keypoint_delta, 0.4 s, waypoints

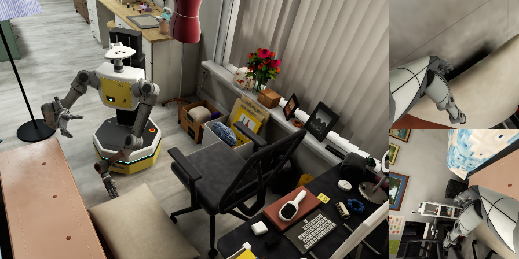R -580 997 1168, 91 -17 -38, -31 36 -88, 104, tips 9 -10 133, 25 112 135, 7 113 135, -11 113 131. L -415 1669 1217, 64 9 -76, 6 -100 -7, 104, tips 8 17 129, 25 -119 131, 6 -120 131, -11 -120 127. Camera 1774, 6 64 77, 100 -10 0

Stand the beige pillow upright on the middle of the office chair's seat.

R500500500500501500500501500 L536516466487492493493493488t500500500i500500500m500500500r500500500
